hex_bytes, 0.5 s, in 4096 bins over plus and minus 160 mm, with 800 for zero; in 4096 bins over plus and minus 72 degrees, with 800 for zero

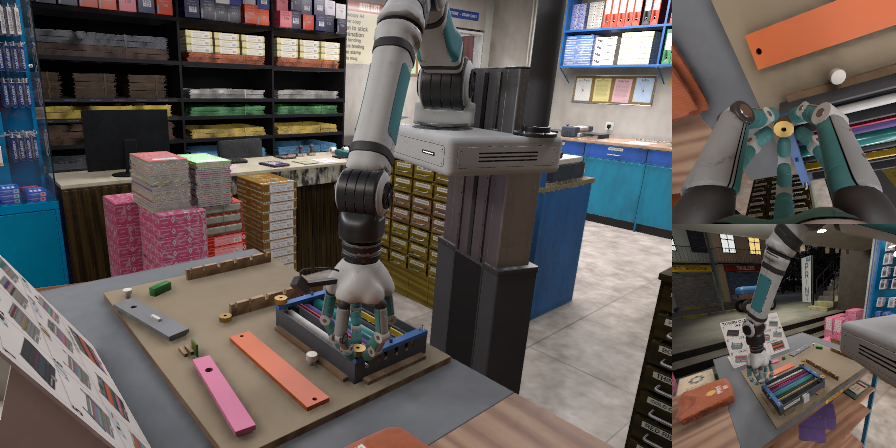R 45 405 710, 0 100 0, 54 0 84, 30, tips 0 -23 147, 22 -7 147, 13 19 147, -13 19 146, -22 -7 147. Base. Camera 485, 1 27 96, 100 -2 0

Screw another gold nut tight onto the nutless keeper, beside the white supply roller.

80080181E80A806931F578008788017D380C8087C97B58018347AC80D870824807800800800
